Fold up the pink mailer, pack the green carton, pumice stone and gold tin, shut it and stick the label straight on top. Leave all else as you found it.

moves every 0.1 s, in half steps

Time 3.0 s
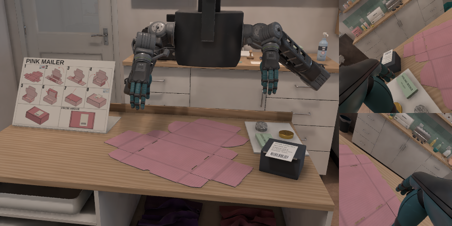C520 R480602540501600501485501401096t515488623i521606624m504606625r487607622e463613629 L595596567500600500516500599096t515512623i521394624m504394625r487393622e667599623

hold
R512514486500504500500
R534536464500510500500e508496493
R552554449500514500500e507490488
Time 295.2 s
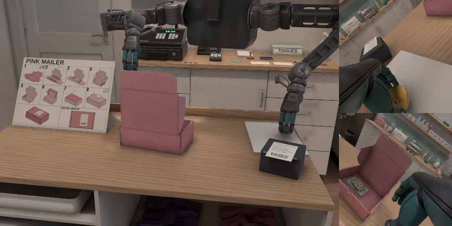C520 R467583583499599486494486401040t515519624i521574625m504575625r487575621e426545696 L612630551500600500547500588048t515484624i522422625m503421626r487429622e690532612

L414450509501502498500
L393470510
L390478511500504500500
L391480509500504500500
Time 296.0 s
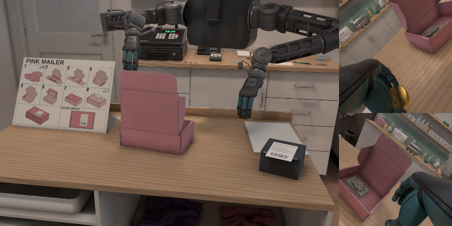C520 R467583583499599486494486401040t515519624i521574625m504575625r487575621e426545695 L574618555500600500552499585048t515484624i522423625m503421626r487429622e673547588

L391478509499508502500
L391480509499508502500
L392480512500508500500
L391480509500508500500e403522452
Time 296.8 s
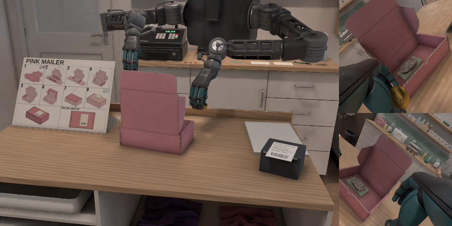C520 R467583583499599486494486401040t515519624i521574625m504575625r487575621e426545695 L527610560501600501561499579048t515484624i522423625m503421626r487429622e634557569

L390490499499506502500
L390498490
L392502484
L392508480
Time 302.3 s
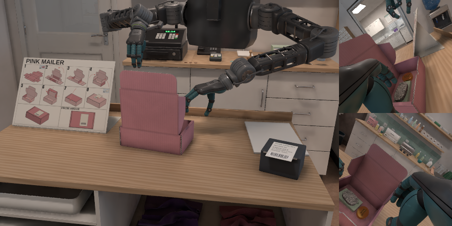C520 R472575572497598483486483403030t515524624i524569625m506569625r490540566e429544681 L526612546468595502594531515070t515496625i521411626m504410625r487410621e648554573

R538440425492518502500e534474409 L526512475496534516500
R541438415492518502500 L527512469493536517500
R542446406492518502500 L525518464493538517500
R540458401495514501500 L519524463496538516500
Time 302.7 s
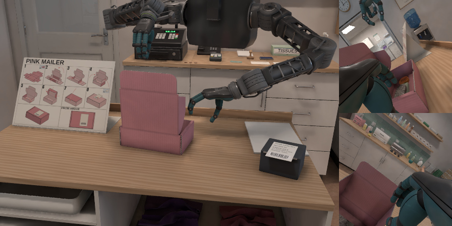C520 R481562554493597479473478406030t515524624i524569625m506569625r490540566e437539661 L532615539459591508590542489070t515496625i521411626m504410625r487410621e647564576

R536478396496510500500 L502530464498526512500
R530494391497506501500 L487532470499514506500
R528510387e577490422 L487524483
R527514389e581488431 L493510492498500499500
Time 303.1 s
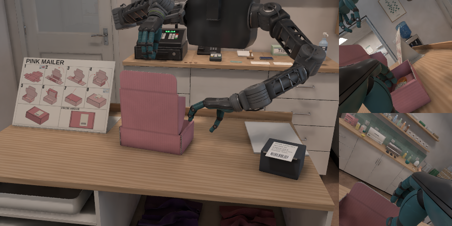C520 R488559532492597478468477408030t515524624i524569625m506569625r490540566e452536644 L531621534455588513585547477070t515496625i521411626m504410625r487410621e638571576

R520514408
R515510433
R506510465497500501500 L499502502
hold
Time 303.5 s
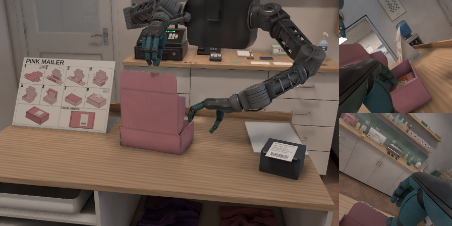C520 R491561518492597478468477408030t515524624i524569625m506569625r490540566e465535634 L531621533455589512585547477070t515496625i521411626m504410625r487410621e638571576

hold
hold
R498500499
hold
hold
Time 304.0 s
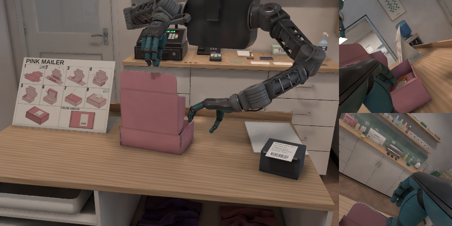C520 R491562518492597477468476408030t515524624i524569625m506569625r490540566e464535634 L531621533455589512586547477070t515496625i521411626m504410625r487410621e638571576

hold
R500520500 L500518500
R500542500 L500536500
R499556502 L499532502
R499550502
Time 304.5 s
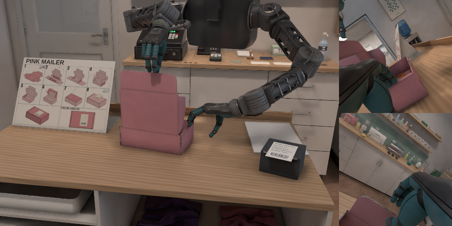C520 R491567518492597477468476408030t515524624i524569625m506569625r490540566e464539635 L531626533455589512586547477070t515496625i521411626m504410625r487410621e636573576

R500538500
R501526498
hold
hold
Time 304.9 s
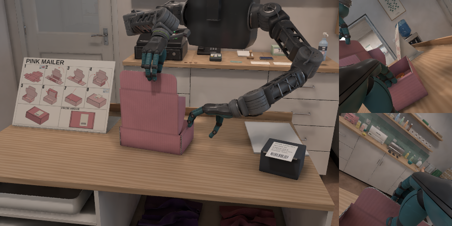C520 R491574518492597477468476408030t515524624i524569625m506569625r490540566e464542635 L531626533455589512586547477070t515496625i521411626m504410625r487410621e636573576

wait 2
R500500500
L500504500
L503510499
L503514499
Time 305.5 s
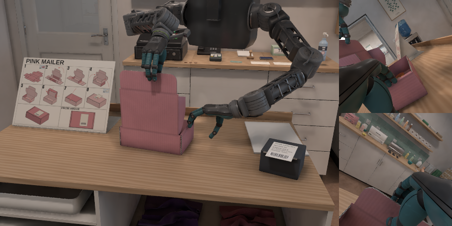C520 R491574518492597477468475408030t515524624i524569625m506569625r490540566e464542635 L531627533455588512585547477071t515496625i521410626m504409625r487410621e636573576

L503516499
L502520501m500502500
L502526501i499503500
L502526501499500497500m500505500
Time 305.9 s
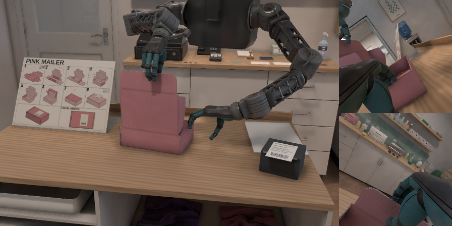C520 R491574518492597477468475408030t515524624i524569625m506569625r490540566e464542635 L531628533453588512584548477074t515496625i522406625m504408625r487410621e636574577

Li499507500
L500518504i499511501m500501500
Li499513501m500499500
Li498515502
Rt500505500i500496500m500495500 Li498516502
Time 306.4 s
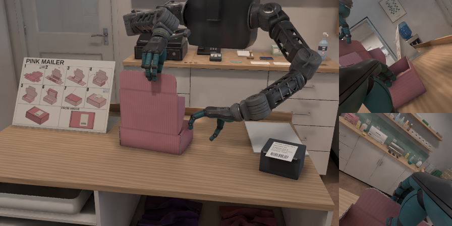C520 R491574518492597477468475408030t515524624i524569625m506569625r490540566e464542635 L531628533452587513584549477073t515495625i522403624m504411625r487410621e635575577

L500522504i498517502
Rt500505500i500496500m500495500 L500526504i499518501
Rt500504500i500496500m500495500 L500530504i499520501
Rt500504500i500496500m500495500 L500532504i498521501
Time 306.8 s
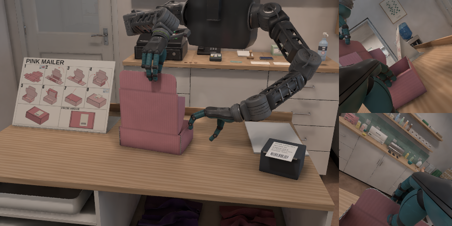C520 R491574518492597477468475408017t515531624i524563625m506562625r490540566e464542635 L531629532451586513583551477073t515495625i522403625m504411625r487410621e635576577

Rt500504500i500496500m500495500 L500534504i498523501
Rt500504500i500496500m500495500 L499536506i497524500
Rt500504500i500496500m500495500 L499536506i497526500
Rt500504500i500495500m500494500 L501536507i497528500
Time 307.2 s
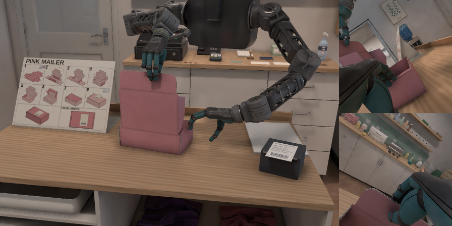C520 R491574518492597477468475408006t515535624i524558625m506555626r490540566e464542635 L531629532450586514582552477074t515495625i522403624m504411625r487410621e634576578

Rt500504500i500495500m500494500 L501538507i497529500
Rt500504500i500495500 Li497531499
Rt500499500i500495500m500499499 Li497532499
Rt501508497i499497498m500495497 L499538506i497534499
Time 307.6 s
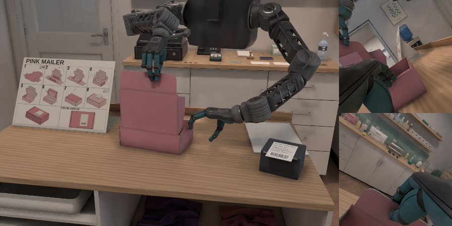C520 R491574518492597477468475408001t515536625i524553626m506552626r490540566e464542635 L531629532450585514582552477073t515495625i522403624m504411625r487410621e634577578

Rt502522491i498492496m499489494r500500497 L500540504i497535498
Rt504534483i496487493m498483490 Li497536498
Rt505535481i496485493m498482489r500500497 Li497537498
R498500503497500501500t505534482r500500497 L501540505i498537497
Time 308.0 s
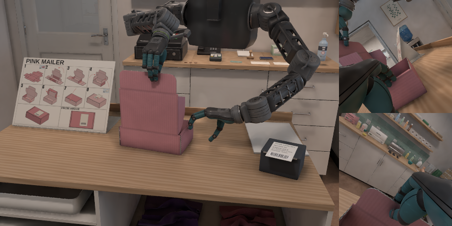C520 R491574518492597477469475408000t514540623i518552624m506552625r490540563e464542635 L531629532449585514582553477073t515495625i522404624m504411625r487410621e634577578

R498500508485500505500t505533482i500484492m498481488
R499502513471500511500i502483492r500500497 Li498537497
R500504516463502513500r500501497e463520529 Li497537497
R501506519463502513500
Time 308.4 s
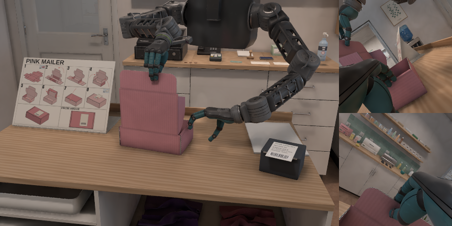C520 R492574519487591461470459414000t515540623i519553625m506552625r490541559e459545639 L531629532449585514582553477073t515495625i522405624m504411625r487410621e634577578

R504508521462500515500i500484492r500501497
R506510526462500515500 Li498537497
R510514538460500514500t503532483m498480488r500501498
R514518547461500512500i496485493
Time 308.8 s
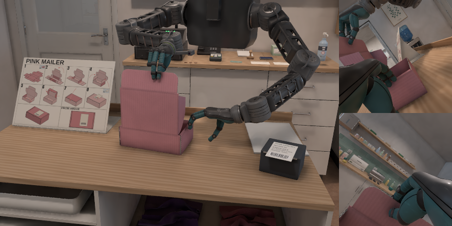C520 R493575524478574436476432430000t516541623i524553625m506552626r490542556e454552645 L531629532449585514582553477073t515495625i522405625m504411625r487410621e634577578

R518524554462500515500e483550534
R516528553462500515500i497483492m498480487r500501500e489544528
R510532543460502514500i500482491e497542521
R503536527461502512500e508546514
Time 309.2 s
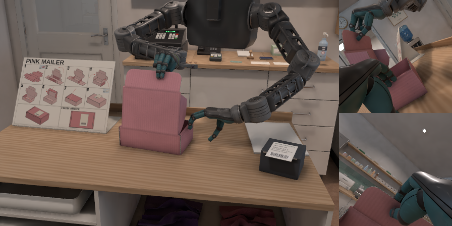C520 R496577532472551419483414452000t515542623i521554625m507553626r490543556e451561650 L531629532449585514582553477073t515495625i522405625m504411625r487410621e634577578

R500540512463500513500e520548505
R496546500463500513500t503530485m497478486e527542497
R491556488467500513500 Li497537496
R489560480472502512500
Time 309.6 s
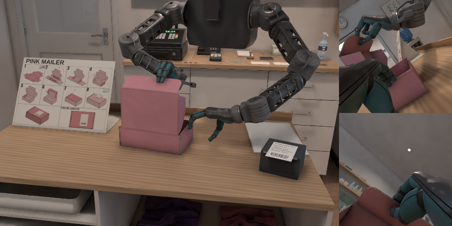C520 R496581531469529409491404473000t515542623i521554625m507554626r490543556e455568650 L531629532449585514582553477073t515495625i522405624m504411625r487410621e634577578

R488552477483502506500
R489538480492500502500t502530483i499483492m497478486
R491522488i499485493
R495516497t503532483i500484493
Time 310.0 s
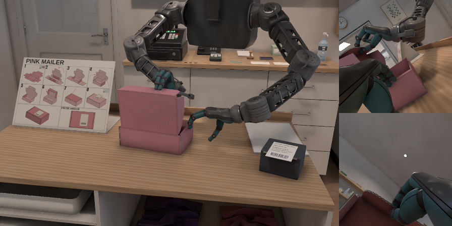C520 R495587527468519407494402482000t514540624i519552624m506552625r490543556e461572647 L530629533449585514582553476072t515495625i521406624m504411625r487410621e634577578

hold
Rt502533482i495491496m498480488 Li497536497
Ri493493497
R501508510505502499500t500518493i497496499m499489495
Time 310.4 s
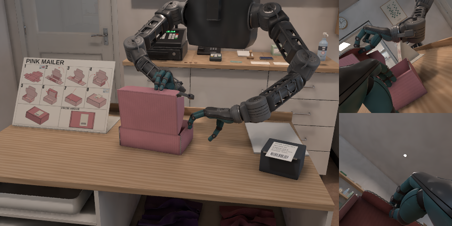C520 R495587527468519407494402482000t514540624i524553625m506553625r490543556e462572647 L530629533449585514582553476072t515495625i521406624m504411625r487410621e634577578

R505500524t501499500i503498499m500499499
R505496531511502497500t501497500i504500499m500501499
R506494529515500495500t501496500i503503499m500504499
R506494522517500494500t500491500i503511500m500512500r500499502 Li498536497
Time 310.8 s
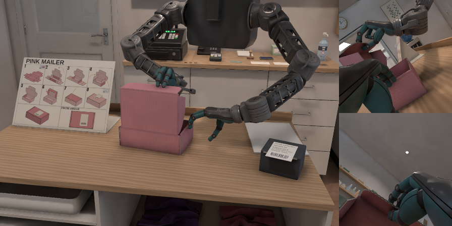C520 R496585532468526409491403476005t516536624i529555624m506556625r490543556e458572650 L530629533449585514582553476072t515495625i521406624m504411625r487410621e634577578

R505496519517500494500t500479500i499525500m500523499r500498506
R505498519522500494500t499475500i496531499m500530498r500497507e479484509
R505498519527500493500i491529498m500521500r500498506
R508496518531500490500i495510500m500508501r500499504
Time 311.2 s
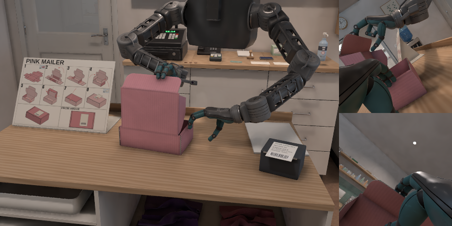C520 R497585535470542414487409460063t515511624i523591623m507586624r490540564e453569653 L530629533449585514582553476072t515495625i521406624m504411625r487410621e634577578

R507498520532500488500i499498501m500499501
R507500520533500487500i501493502
R505500519535500488500r500500501
R506500517534500489500m500498500e488472498
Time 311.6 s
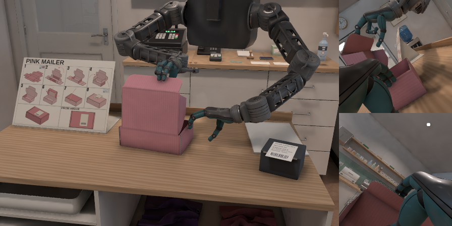C520 R498586539475563426479422441062t515509624i524585625m507585625r490540566e450566654 L530629533449585514582553476072t515495625i521406624m504411625r487410621e634577578

R505500519534500489500
R506500517535500488500m500498501
R505500515537500487500i500498500
R503498511537500487500 Li499536497
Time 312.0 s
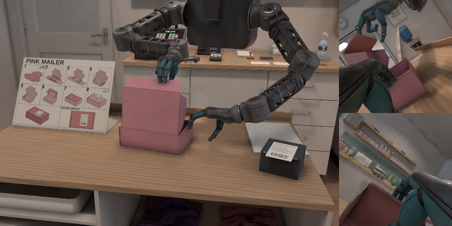C520 R500586542480578441474438426061t515509624i524585625m507585626r490540566e448561653 L530629533449585514582553476072t515495625i521406624m504411625r487410621e634577578

R503498511537500487500m499498500
R501488510537500487500e504466481
R501470505539500488500e503454479
R498450496539500488500e512450470
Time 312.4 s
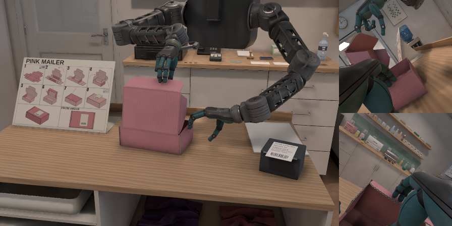C520 R500582544488594467470465412060t515509624i524584625m506583626r490540566e449554650 L530629533449585514582553477072t515495625i522406624m504411625r487410621e634577578

R495440488538500485500i500501500m501500500e520448465
R492444474537500487500m501501500 Li497535497
R486452460535500488500
R484470447529500489500
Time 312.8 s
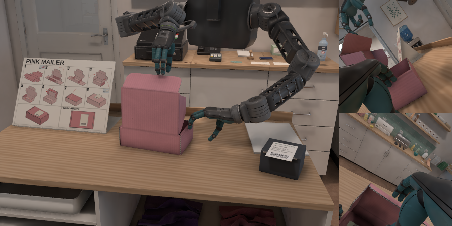C520 R498572539497600491468491406060t515509624i524584625m507584626r490540566e454544642 L530629533449585514582553477072t515495625i521406624m504411625r487410621e634577578

R480488442523500492500
R484502456514500496500
R491504479
hold
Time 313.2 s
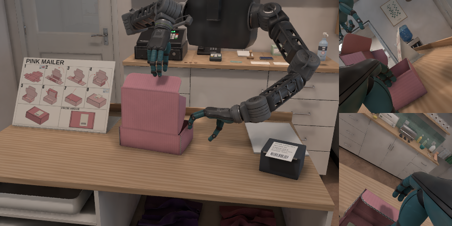C520 R496572531500600500468500405060t515509624i524584625m507584626r490540566e463541636 L530629533449585514582553476072t515495625i521406624m504411625r487410621e634577578

R499502502498500499500
hold
hold
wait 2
R500502504
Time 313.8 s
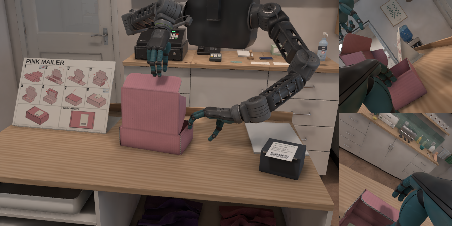C520 R496572531500600499468500405060t515509624i524584625m507584626r490540566e463541636 L530629533449585514582553476072t515495625i521406624m504411625r487410621e634577578

R499502506
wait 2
Li498535498
hold
R499502497
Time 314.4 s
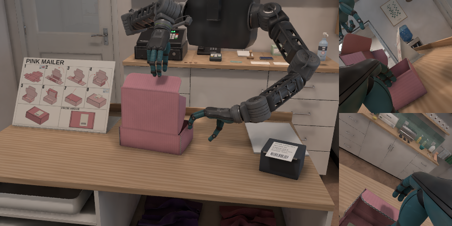C520 R496572532500600499468499405060t515509624i524584625m507584626r490540566e462541636 L531629533449585514582553476072t515495625i521406624m504411625r487410621e634577578

R491508476
R481514452
R474516437500502500500 Li498536497
R476518440
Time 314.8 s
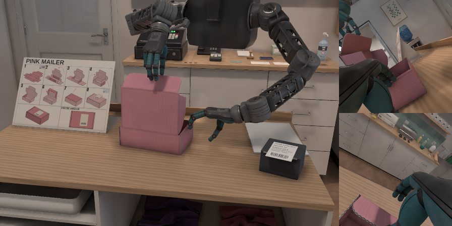C520 R493573525500600500467500405061t515509624i524584625m507584626r490540566e469541632 L531629533449585514582553477073t515495625i521405625m504411625r487410621e634577578

R490526481
R507534525t500502500e473518515
R516536553e446522529 Li498537497
R519532559
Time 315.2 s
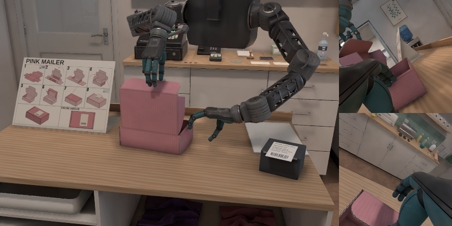C520 R493578524500600500467500406062t515508624i524584625m507584626r490540566e467542633 L531629533449585514582553477073t515495625i521405625m504411625r487410621e634576578

R522532563499500502500t501503501
R522532563497500501500 Li498537496
R519536555495500501500
R514540547492500502500
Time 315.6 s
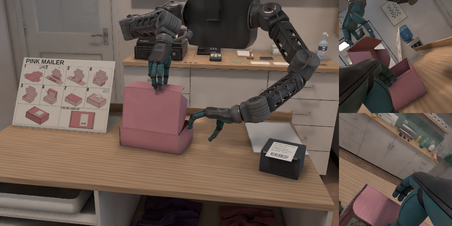C520 R496583534499600498467497406059t515510625i524584625m507584626r490540566e458548640 L530629532449585514582553477072t515495625i522406625m504411625r487410621e634577578

R515546543488500505500
R515550543484500507500
R513552537483500506500t500499499
R509548528483500506500
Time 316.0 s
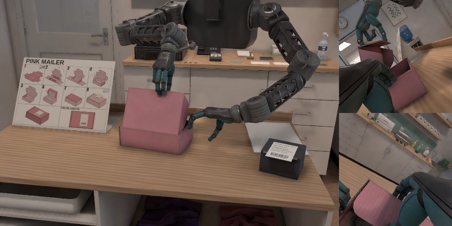C520 R499593543495599486467485407060t515510625i524585625m507585626r490540566e453555646 L530628533449585514582553477072t515495625i522406624m504411625r487410621e634577578

R504534516
Rm500500499
Rt500501500 Li498536497
hold
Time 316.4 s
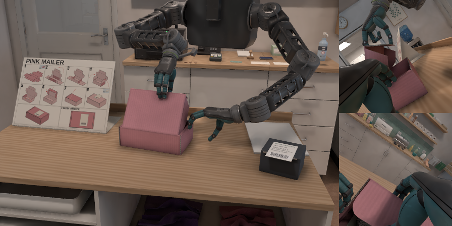C520 R500597544494598482467481408061t515508624i524585625m507585625r490540566e452557648 L530628532449585514582553477072t515495625i522406624m504411625r487410621e634577578

hold
R500522504497500501500e498504503
R500540504496500502500t500502501i500499500e499512506
R499552502496500502500m500499501e503522506 Li497536497
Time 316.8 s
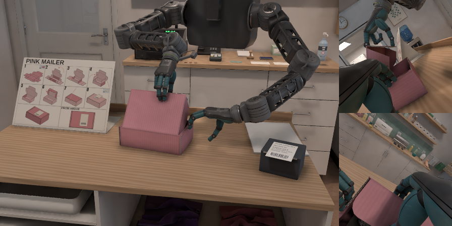C520 R500600545493598480467479408062t515508624i524585625m507585625r490540566e452558649 L530628532449585514582553477072t515495625i522406625m504411625r487410621e634577578

R499548495495500501500e507524504
R496544491494500503500e508522502
R493542489492500502500t501509500i500497500m500497500r500501500e506518501
R495542493492500502500t501511500i500497500m500497499r500501500
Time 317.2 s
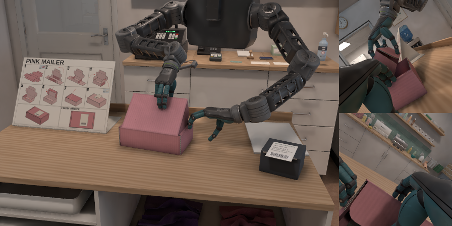C520 R500607543491597476468475409064t515505625i524583625m507583626r490540563e453562649 L530629533449585514582553477072t515495625i521406624m504411625r487410621e634577578

R496538500492500502500r500501500 Li498536497
R497526501495500501500
R497512501496500500500t500503500i500503500m500503501r500499504
hold
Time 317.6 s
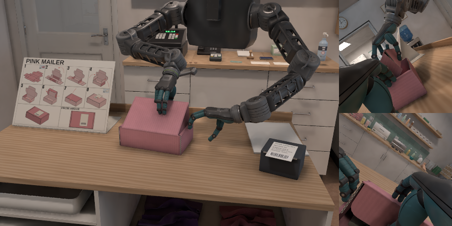C520 R499612543490596473468471410058t515509625i524581625m507581625r490541563e453565650 L530629533449585514582553477072t515495625i521406624m504411625r487410621e634577578

Rr500500504
Rm500501500r500500503
Rt500504499
R496506502496500502500t500505499
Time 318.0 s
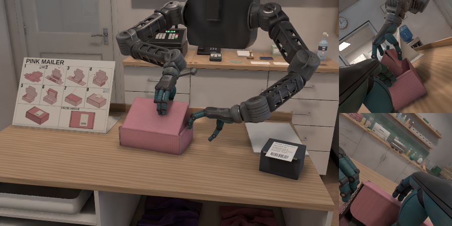C520 R500612543491596472468471410063t515506624i524584625m507584626r490540567e453565650 L530629533449585514582553477072t515495625i521406624m504411625r487410621e634577578

R499514506491500504500
R499522511491500504500t500507500
R500524512r499500500
R500518509500500500500t500507501
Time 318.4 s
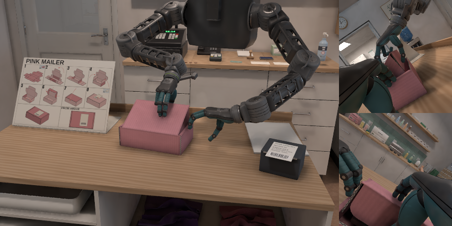C520 R500615544489594468469466411063t515507624i524585625m507585626r490540567e453567652 L530629533449585514582553477072t515495625i521406624m504411625r487410621e634577578

R500510509504500498500t500507501
R501508514511500497500t500508500r500500499
R503506518519500495500
R507506525523500492500i500497500m499496499r501500499 L502534504496498486500
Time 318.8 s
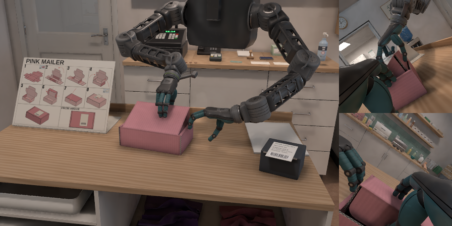C520 R500616547491596474469472409064t515510624i524588625m507590626r489540566e452567652 L530629533449585514582553476072t515495625i521406624m504411625r487410621e634577578

R508508530523500492500t499506500m499493499 L500516504498498492500
R509514533523500492500i500495500m499492499e498490496 L502502504499498493500i499536496
R508518526523500492500t500499500i500496500m500494500e501490494 L509496500i499532496
R510520519518500492500t500495500i500499500m500495500 L519478495i501503500
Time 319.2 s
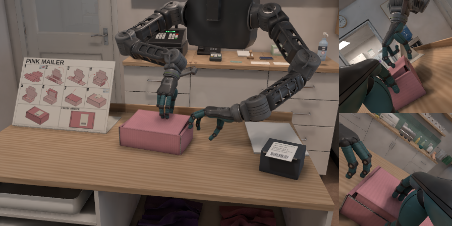C520 R502618553496599488468487406054t515515624i524583625m506585625r490540566e452565652 L531628533450586515582552477055t515495625i520439622m504411625r487410621e635576578

R506520513512500495500i500501500 L532454488i501477504
R504518509m500497500 L554446482498500499500i501474503
R503516506t500498500 L570442478i501482501e551462499
R502494501 L573446477
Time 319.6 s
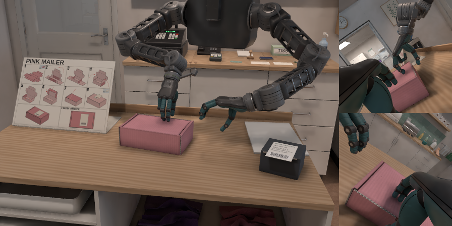C520 R503622555498600493468493406058t515510624i524584625m506582625r490540566e452566652 L542616529451586513583551477069t515495625i521412626m504411625r487410621e643570577

R500458500m500499500 L560452479
R498442499m500501500 L539470488
R497462501m500503500 L517484494
hold
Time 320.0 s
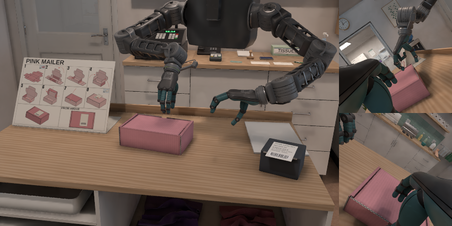C520 R503613555498600493468493406059t515509624i524584625m506582625r490540566e451563652 L549611527451586514583551476069t515495625i521411626m504411625r487410621e649566578

hold
hold
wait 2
R499502497
R500500496 L500502500
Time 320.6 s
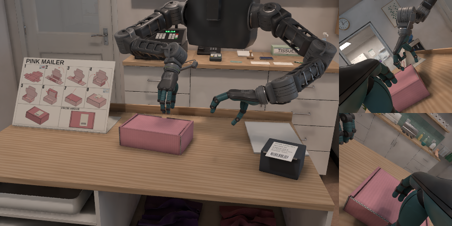C520 R503614555498600493468493406060t515509624i524584625m506584625r490540566e451563651 L549611527451586514583551476069t515495625i521411626m504411625r487410621e649566578

hold
hold
hold
R468494504494500503500t500506500i500494500m500494500
